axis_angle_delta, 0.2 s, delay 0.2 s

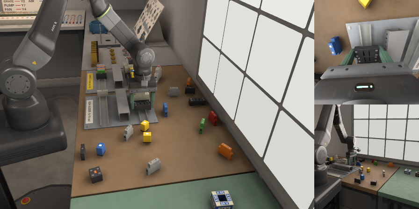R 494 -72 895, 0 0 -100, -97 23 0, 71. Base. Camera 135 -936 1494, 37 76 -54, 90 -43 3

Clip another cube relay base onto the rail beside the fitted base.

position: 0.0 0.1 -0.3; rotation: -0.05 -0.37 -0.93 0.2; gripper: 6.1
base: 0.0 0.0 0.0
